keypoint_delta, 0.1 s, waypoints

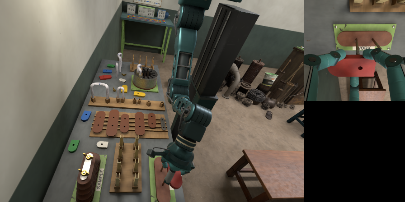R 153 531 252, 0 100 0, 45 0 89, 50, tips 0 -27 153, 23 14 154, -40 23 153. Base. Camera 699, 10 64 76, 99 -16 0

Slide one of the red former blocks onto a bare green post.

R489501497505499512493500487t500501500i498498499m506497499 B500500500
